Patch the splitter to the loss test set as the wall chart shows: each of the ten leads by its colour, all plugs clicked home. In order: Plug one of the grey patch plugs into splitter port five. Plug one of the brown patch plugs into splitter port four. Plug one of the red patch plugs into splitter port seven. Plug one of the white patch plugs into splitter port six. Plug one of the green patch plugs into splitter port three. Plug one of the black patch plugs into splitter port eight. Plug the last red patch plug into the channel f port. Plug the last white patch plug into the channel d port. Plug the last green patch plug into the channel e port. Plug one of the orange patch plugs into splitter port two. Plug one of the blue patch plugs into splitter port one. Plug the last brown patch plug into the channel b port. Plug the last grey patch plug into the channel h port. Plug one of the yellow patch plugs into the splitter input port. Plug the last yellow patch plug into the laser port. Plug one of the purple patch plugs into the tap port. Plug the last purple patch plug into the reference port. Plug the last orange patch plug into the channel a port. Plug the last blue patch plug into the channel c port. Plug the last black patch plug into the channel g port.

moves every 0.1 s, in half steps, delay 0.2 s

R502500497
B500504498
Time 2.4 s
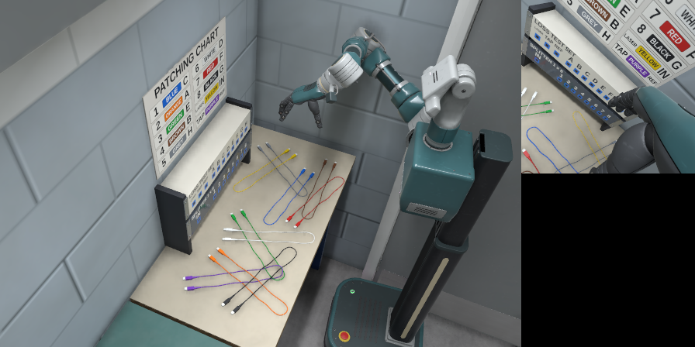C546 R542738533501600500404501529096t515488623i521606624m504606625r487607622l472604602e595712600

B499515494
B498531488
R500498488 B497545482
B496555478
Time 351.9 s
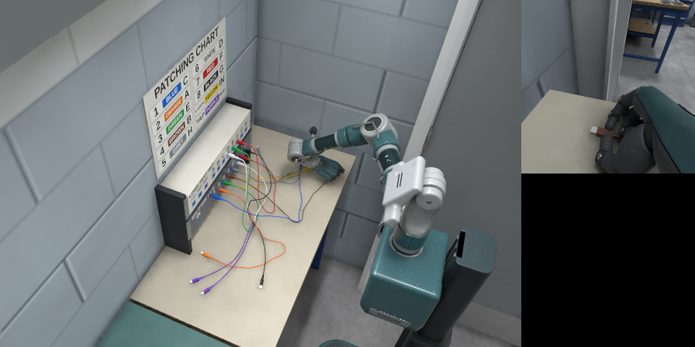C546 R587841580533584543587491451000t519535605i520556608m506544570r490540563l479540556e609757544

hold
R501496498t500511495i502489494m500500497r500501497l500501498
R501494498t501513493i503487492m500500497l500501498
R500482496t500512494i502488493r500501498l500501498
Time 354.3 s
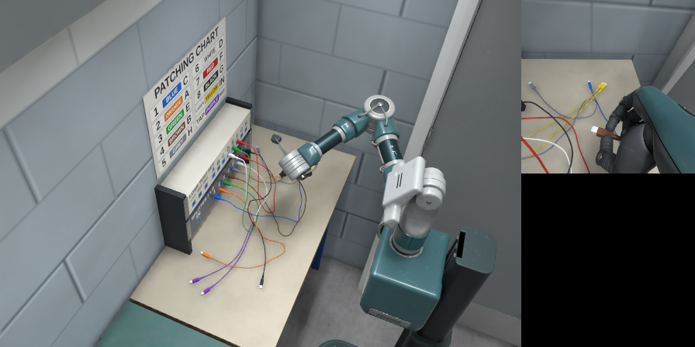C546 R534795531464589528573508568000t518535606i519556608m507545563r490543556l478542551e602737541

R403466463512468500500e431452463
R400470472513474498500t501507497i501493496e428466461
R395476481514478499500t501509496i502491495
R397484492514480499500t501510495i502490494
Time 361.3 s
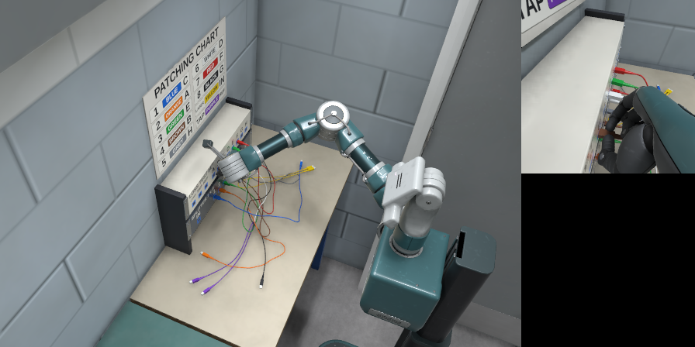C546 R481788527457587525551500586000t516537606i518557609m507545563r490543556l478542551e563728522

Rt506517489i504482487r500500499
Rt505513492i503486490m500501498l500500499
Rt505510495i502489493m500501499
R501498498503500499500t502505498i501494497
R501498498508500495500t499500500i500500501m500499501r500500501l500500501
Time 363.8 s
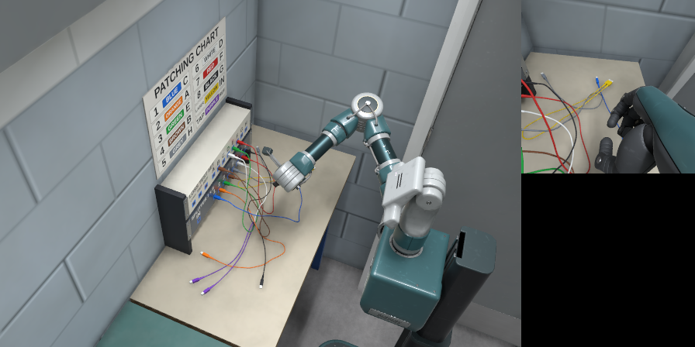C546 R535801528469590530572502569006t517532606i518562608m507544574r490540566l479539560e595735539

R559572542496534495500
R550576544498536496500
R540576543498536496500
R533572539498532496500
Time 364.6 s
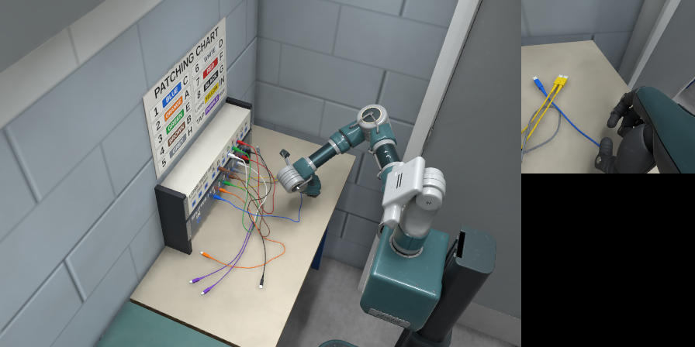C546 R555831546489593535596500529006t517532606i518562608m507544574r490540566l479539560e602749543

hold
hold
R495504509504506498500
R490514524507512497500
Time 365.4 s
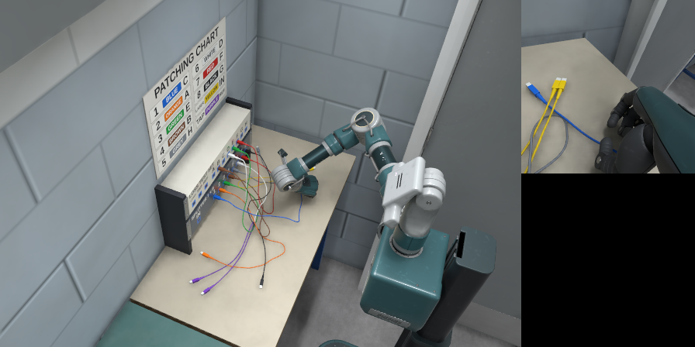C546 R554837553497591540599496515006t517532606i518562608m507544574r490540566l479539560e595751542

R499518502
hold
R502500497
Rt499499501
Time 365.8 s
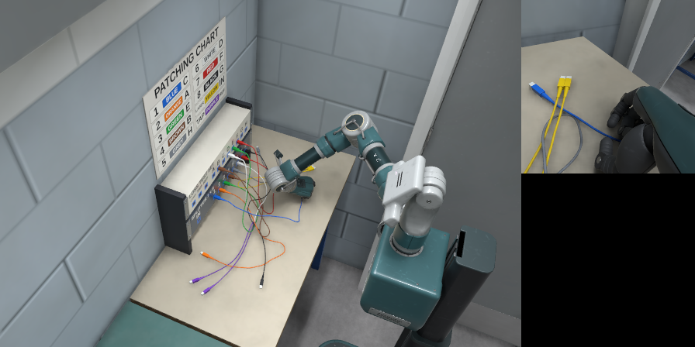C546 R553841556501590543599494511006t518532606i518562608m507544574r490540566l479539560e591753541

hold
hold
Rt499499501
hold
R501502498
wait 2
Rt499504501i500495500
hold
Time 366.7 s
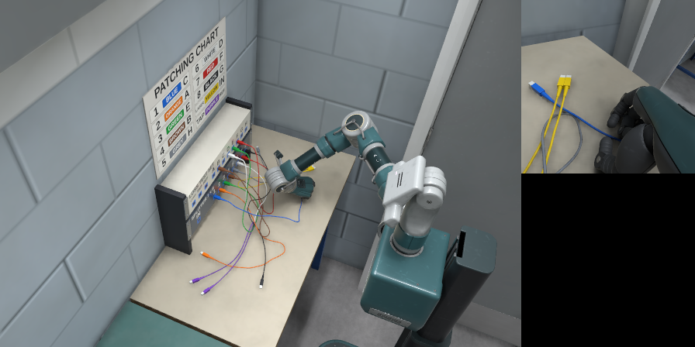C546 R553841556500590543599495511006t518533606i518562608m507544574r490540566l479539560e591753541

R504500498i500495500
R504500498i500495500
Ri501495500
Rt500501500i501495500
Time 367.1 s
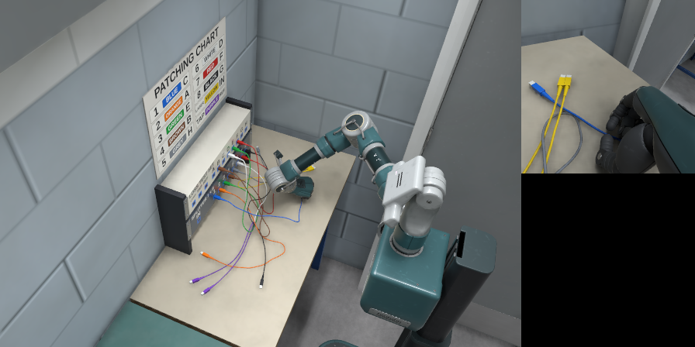C546 R553841556500591542599495511000t518536606i518557608m507544574r490540566l479539560e591753541

Rt500502500i501496500
Rt500503500
Rt499504500i500497499
Rt499504500i500496498
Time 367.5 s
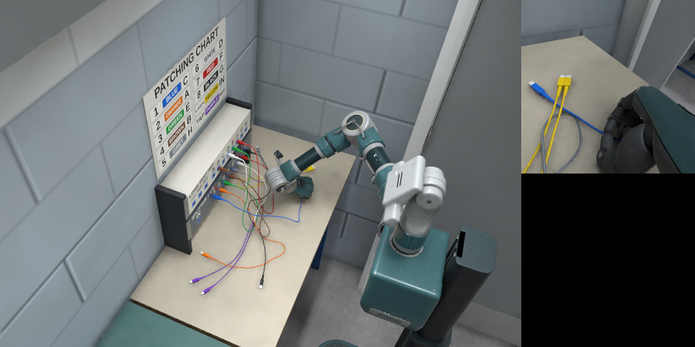C546 R553841556500591542599495511000t518538606i520552608m507544574r490540566l479539560e592753541

Rt499504500
Rt499500500i500499500
Rt500502498i501497498m500500499r500500499l500500499
R502502489t500504498i501495497m500500497r500500497l500500497
R503500472496496500500t500504498l501500497
R505500456493492500500m500500497r500500497
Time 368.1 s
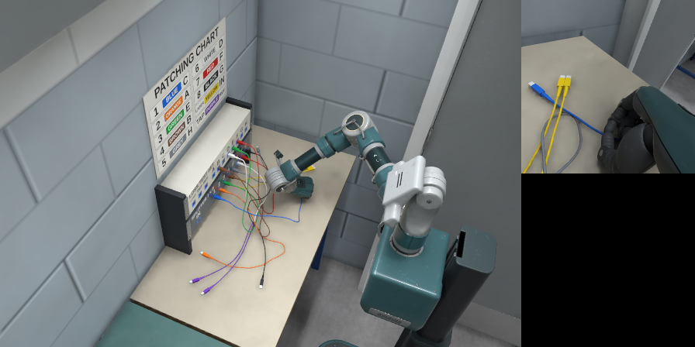C546 R553841556500591543599495511000t518539607i519551608m507544574r490540566l479539560e592753541

R506500448491490499500m500500497r500500497l501501497
R506498448492490498500m500500497
R504498447492490498500m500500497r500500497l500500498
R509498447492490498500m500500497r500501498l500501498
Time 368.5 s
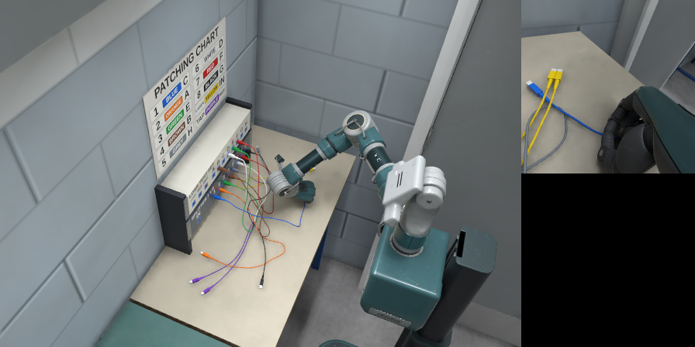C546 R554841547499593538599495516000t518540606i519551608m507544570r490540561l479539555e592752541

R515498448492490498500t500503499i501497498
R522500452494490499500l500501500
R528502458494488499500m500500501r499501501
R534502462494488499500l500500501
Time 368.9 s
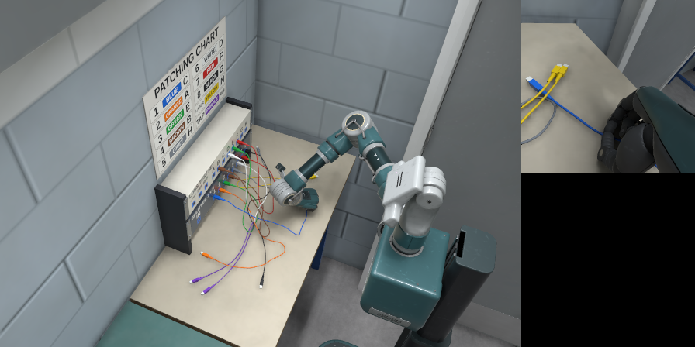C546 R556841537498594533597494523000t518539607i519551608m507544567r491541559l479540553e592753541

R541502467494488499500
R545500471494488499500
R546498474495488497500t500503498
R542496474497488498500t500504498i500496498m500500499r500500499
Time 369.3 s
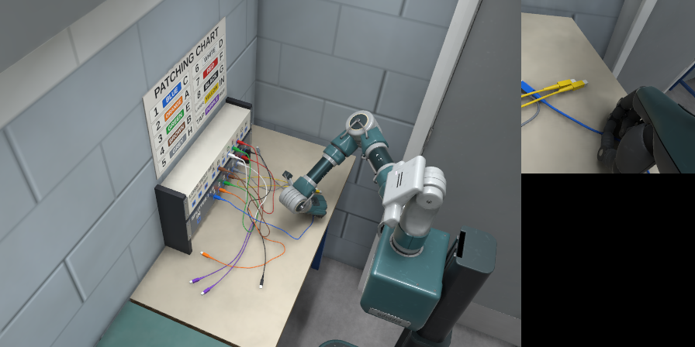C546 R562841529496596529595495532000t518540607i520551608m507544567r490541560l478541554e596753542

R535496477497490498500t500503498l500500499
R525498482497494498500t500502499i500498499
R512498491m499500501l501500500
R505500496500498500500r500500501
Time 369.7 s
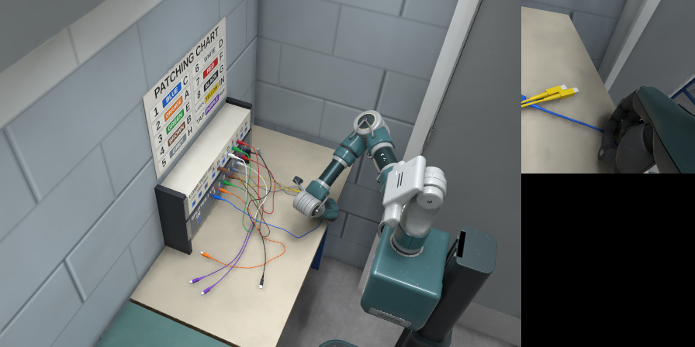C546 R572840524495597524591495541000t518540606i519550608m507544567r490541559l478541554e603754543

R501500498t500503498
Ri501497498
Rt501504498i501496498m500500499r500500499
Rr500501499l500500499
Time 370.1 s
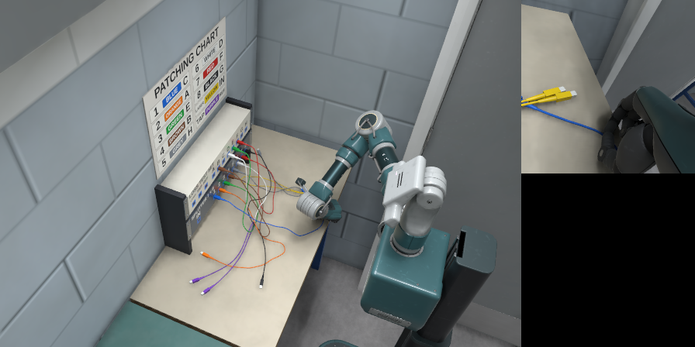C546 R572840523494597524591495542000t517540606i519550608m506544568r490541560l479541554e603754543

R501498498t501506498i501495497m500500498r500501498
R501488498t501507497i501494496m500500497r500501498l500501498
R500478500r500501498
R496470507m500501498r500501498l500501498
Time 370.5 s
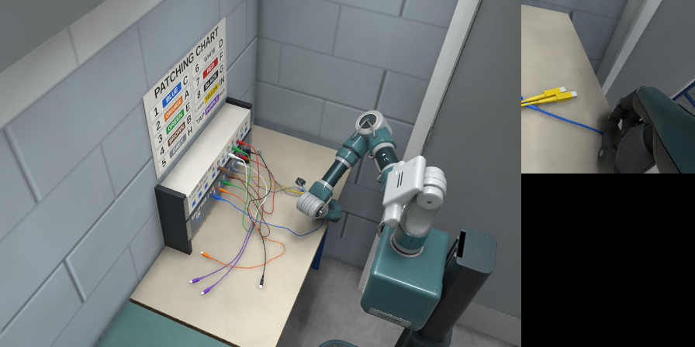C546 R573840523495597524591495542000t518540606i520550608m506544566r490542559l478541553e604753544

R493470512
R492474514m500501499
R493478512t501502499i498499499m500500499r500500499
R497486505t500501499m500499501r500499501l501499501
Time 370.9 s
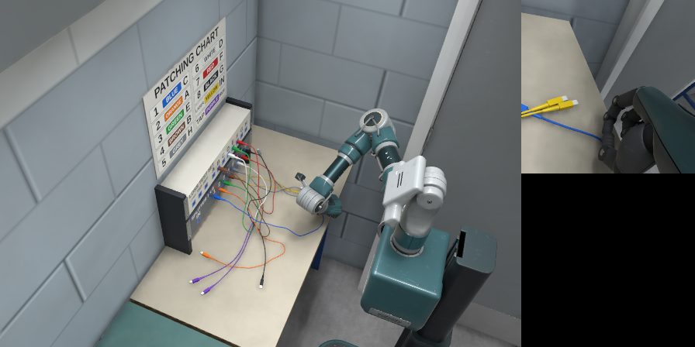C546 R571834525494597524591495542000t517541606i522550607m506545563r490543556l478542551e607751544

Ri498499499m500499503r500499502l501499502
Ri500499499m500499504r500499503l501499503
hold
R499498502m500500502r500500502
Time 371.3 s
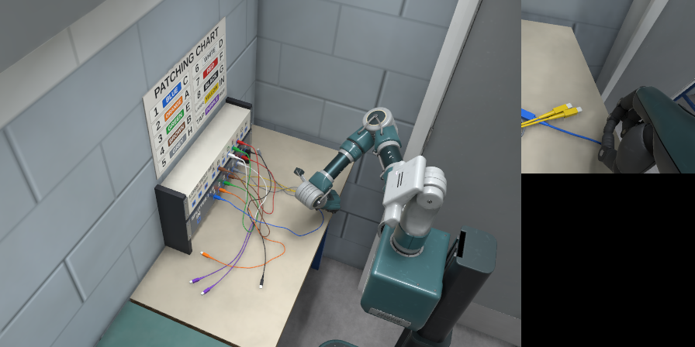C546 R571832527495597524591495542000t517540606i520551608m506544564r490542557l479541552e608751544

R496492521499496502500t500499499i500502499m500500502r500500502l500500502
R492484544495492504500t500495500i499507500m500500505r499500503l500500503
R486480569492484505500t500492501i499510500m500500506r499501504l500500503
R477480589492476505500t500493501i498508501m500500505r500500502
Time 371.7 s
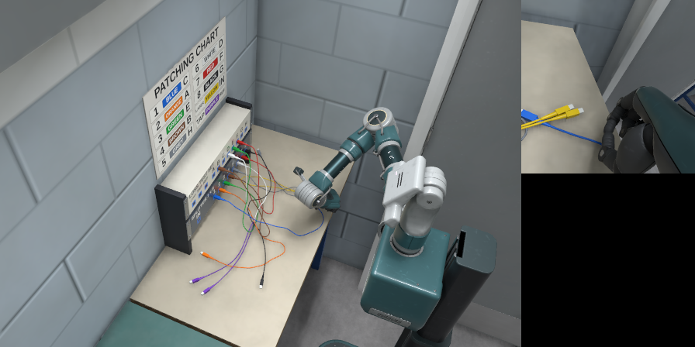C546 R570832529494597524590495543000t517540606i520552607m506544568r490542560l479541554e610751544

R469486601495470504500t500496500r500500502l500500502
R463490604497464505500
R458494603499462506500l500499501e537516497
R454494603500462507500r500499501e523516497
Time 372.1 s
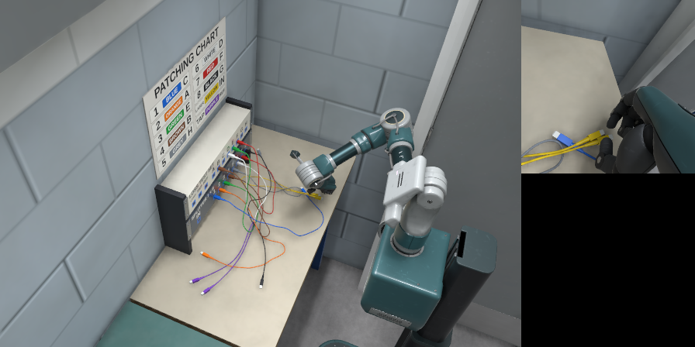C546 R565828546488598516583501556006t517532607i518561608m506544574r490542564l478541558e622751543

R444500597503462507500
R432504590505462510500t500501500l501499501
R418510577509462512500r500499501
R413512567510464515500
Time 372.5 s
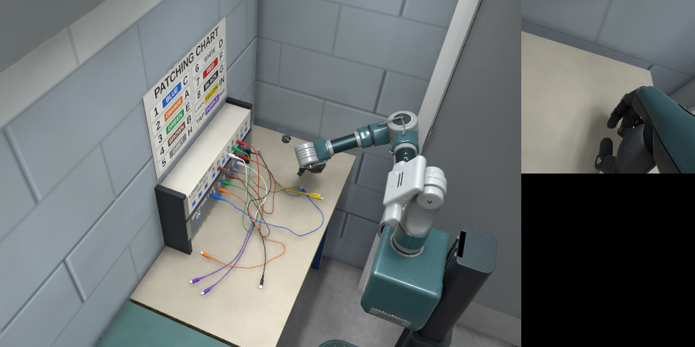C546 R555828568480597510564505577006t517532606i518562608m506544574r490541565l478540559e626753543

R410516553510468518500
R414516542510474518500
R431512529508480514500
R452508518505486510500e468498499
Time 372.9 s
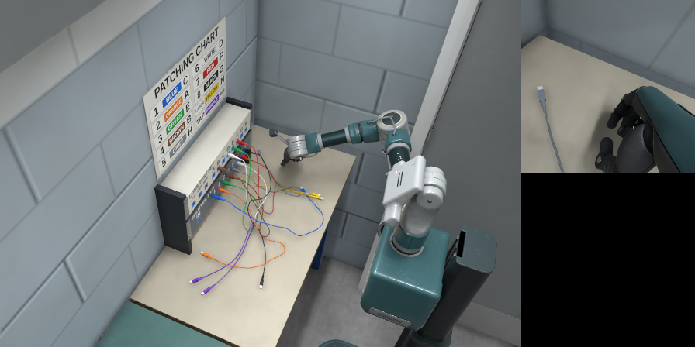C546 R534832585466594509540506592005t517533606i518562608m506544574r490540566l479539560e615754544

R475504506505492508500
hold
hold
hold
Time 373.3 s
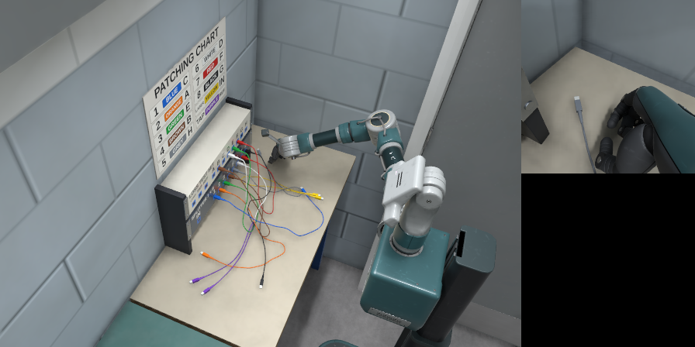C546 R525833589460591509531505595005t517533606i518562608m506544574r490540566l479539560e611753544

hold
hold
R490506501503498502500
R478514505506498506500
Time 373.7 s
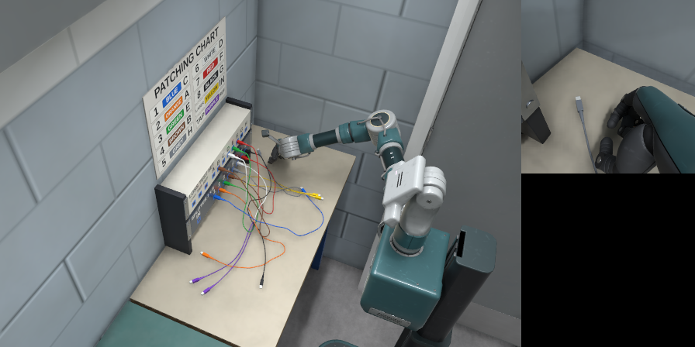C546 R526833589460591509531505595005t517533606i518562608m506544574r490540566l479539560e611753544

R471522506508496507500
R471524506508496507500
R480524502
R491524499503500502500
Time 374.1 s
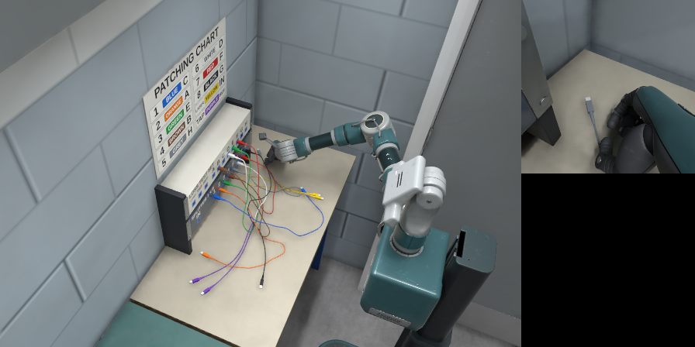C546 R520838590456589512529501596005t517533606i518562608m506544574r490540566l479539560e606756544

R498514499
hold
hold
hold
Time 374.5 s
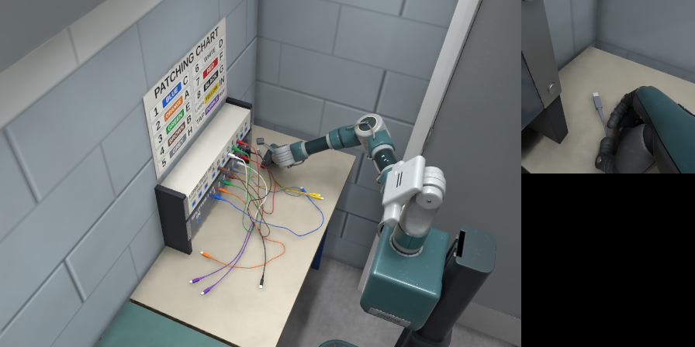C546 R518841591455588513529500596005t517533606i518562608m506544574r490540566l479539560e603757543

hold
R501500498
R501502498
R502502497
hold
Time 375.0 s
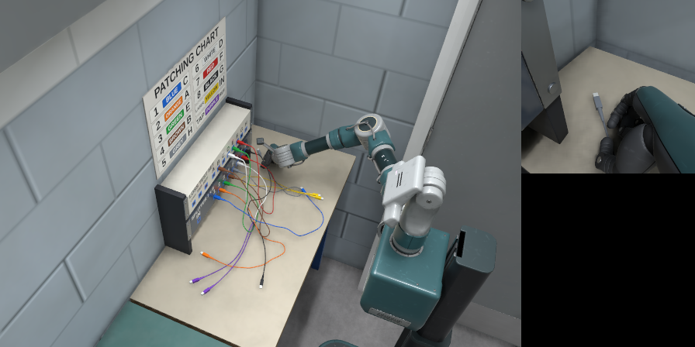C546 R518841591455588513529500596005t517533606i518562608m506544574r490540566l479539560e603757543

hold
Rt500502500i500497500
Rt500504500i500495500
hold
Ri501495500
Rt500502500i501495500
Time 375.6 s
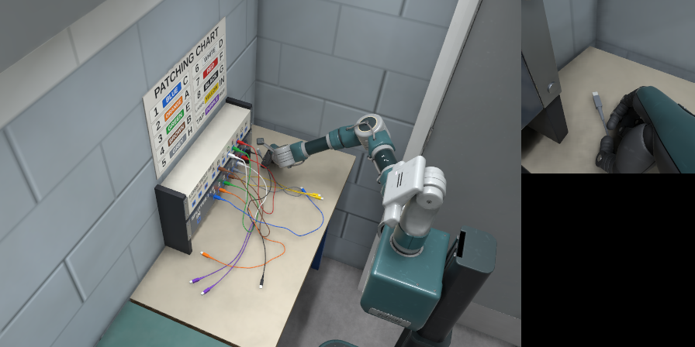C546 R518841591455588513529500596000t517536606i518558608m506544574r490540566l479539560e603757543

Ri501495500
Rt500502501i500495500
Rt500502500i500495499
Rt500503500i501495499
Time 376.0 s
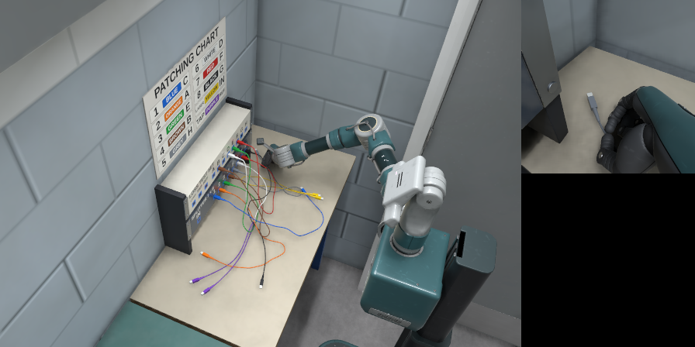C546 R518841591455588513529500596000t518537606i519553608m506544574r490540566l479539560e603757543

Rt500504500
hold
Rt500501499i500498498
Rt500504497i500495496m500500498r500500498l500501498
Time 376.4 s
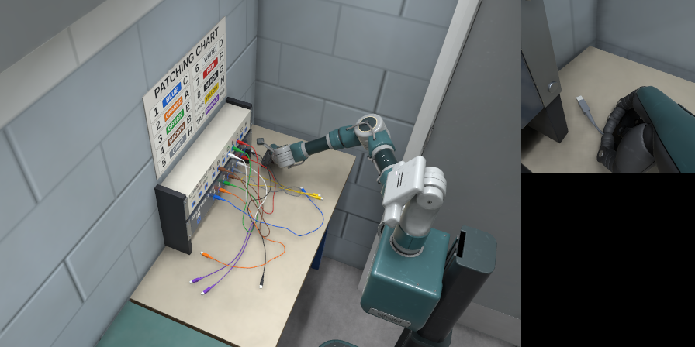C546 R518841591455588513529500596000t518539607i520551609m506544574r490540566l479539560e603757543

Rm500500497r500500497l501500497
R501500498m500500497l501500497
Rm500500497r500500497l501500497
Rm500500497r500500497
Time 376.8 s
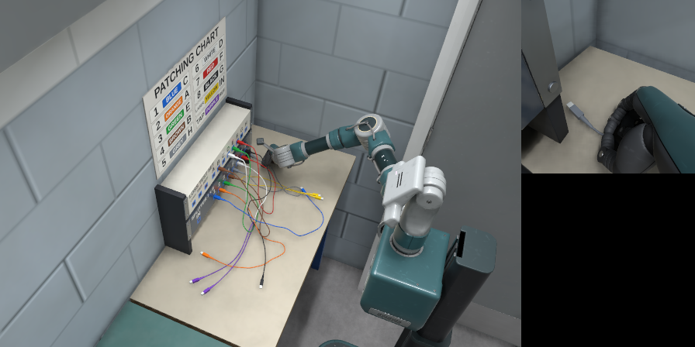C546 R518841591455588513529500596000t518538606i519550608m506544571r490540563l479539557e603757543

Rm500500497l500500498
Rm500500497r500500497l500500498
Rm500500497l500501498
Rm500500497r500501498
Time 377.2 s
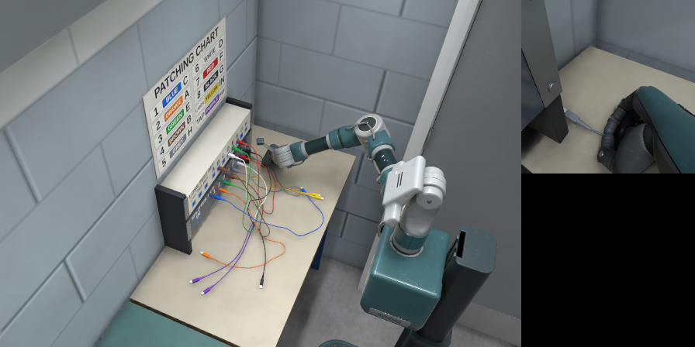C546 R518841591455588513529500596000t518538606i519550608m506544568r490540560l479539554e603757543

Rm500501498l500501499
Rr500501499l500501499
Rr500501499
Rr500501499
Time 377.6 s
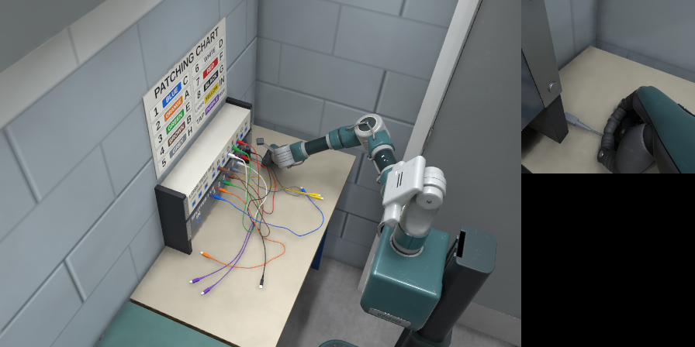C546 R518841591455588513529500596000t518538606i519550608m506544565r490541558l479540553e603757543

Rr500501499
R505500499
R521500501500502500500
R538500502500506500500
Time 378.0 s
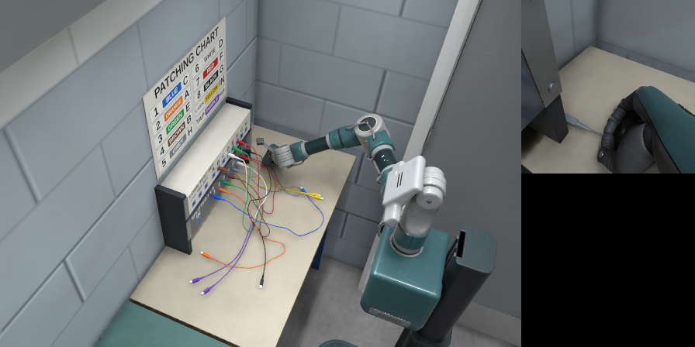C546 R518841591455588513529500596000t518538606i519550608m506545565r490542557l478541552e603757543

R550500502500508500500
R555500503502508501500
R553500502502510501500
R552500499500510500500
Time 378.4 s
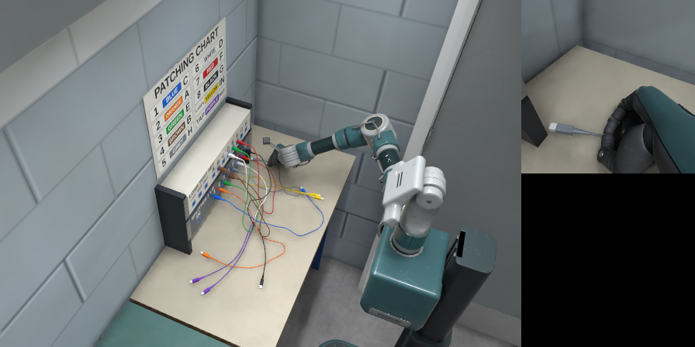C546 R526841592456588515533500595000t518538606i519550608m506545565r490542557l478541552e608757544

R552500494500510500500
R553500490500510500500
R552500484500510500500
R550500479500512500500
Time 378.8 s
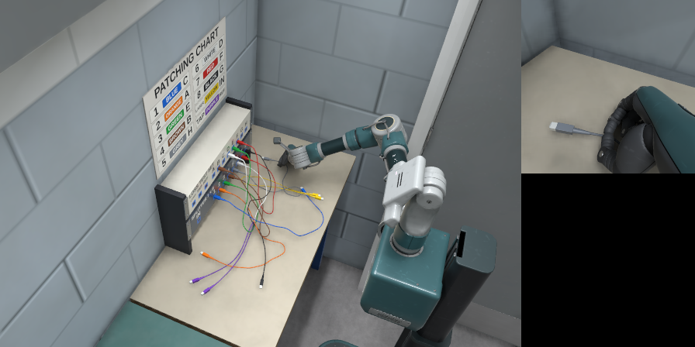C546 R537841592456588518539500592000t518539606i519550608m506545565r490542557l478541552e617758544

R548500475500512500500
R546500474500512500500
R542500476501510498500
R536500480501508498500
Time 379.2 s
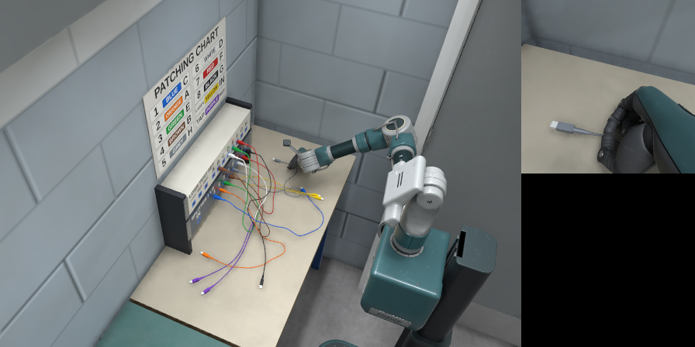C546 R548841587458588522548501588000t518539606i519550608m506545565r490542557l478541552e627758543

R523500486500506500500
hold
hold
hold
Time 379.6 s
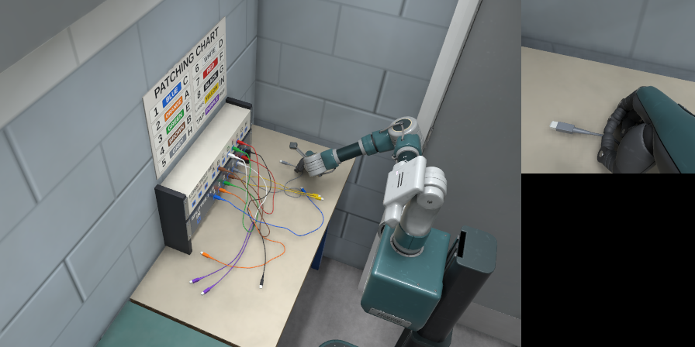C546 R553841584459588524551500586000t518539606i519550608m506545565r490542557l478541552e631758542

R506500494500506500500
R519500488500518500500
R528500482500528500500
R531500479500532500500
R531500479500534500500
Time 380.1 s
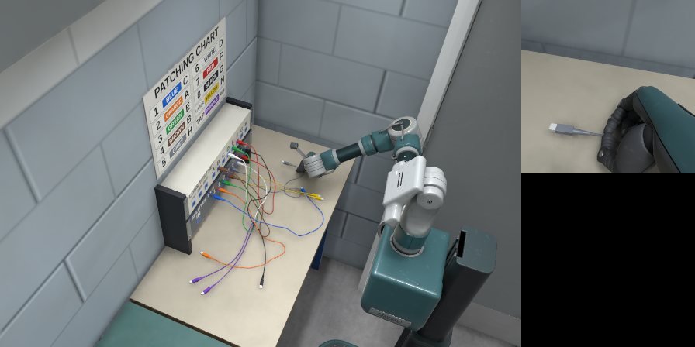C546 R555841583462588527558500581000t518539606i519550608m506545565r490542557l478541552e630758542

R527500479500534500500
R524500480500536500500
R521500480500536500500
R517500480498534499500
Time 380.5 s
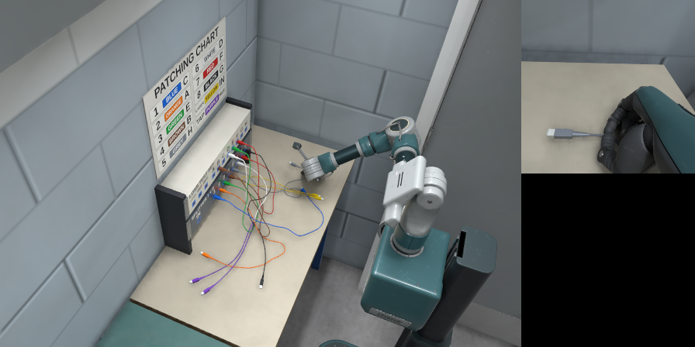C546 R562841579470588537578500562000t518539606i519550608m506545565r490542557l478541552e627759543

R514500480498534499500
R514500480501534498500
R514500480501536498500
R512500479500534500500
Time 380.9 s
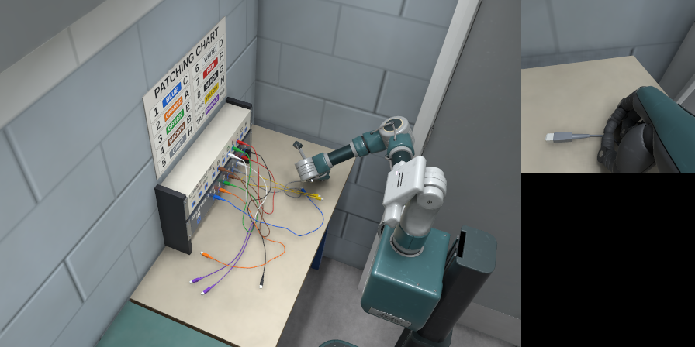C546 R566841576480588542590500543000t518539606i519550608m506545565r490542557l478541552e623759543

R510500483500528500500
R509500489500520500500
R504500493
hold
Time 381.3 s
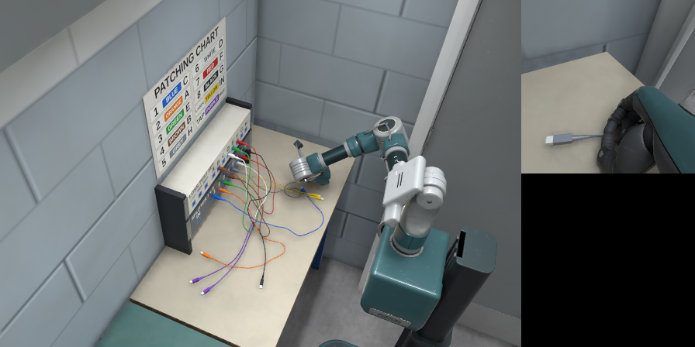C546 R568841573490588546597500522000t518539606i519550608m506545565r490542557l478541552e619760544

hold
hold
hold
R501488498500502500500t501503499i501497498r500500501
R503478499499504502500t500499500i500503499m500498503r500498502l500500502
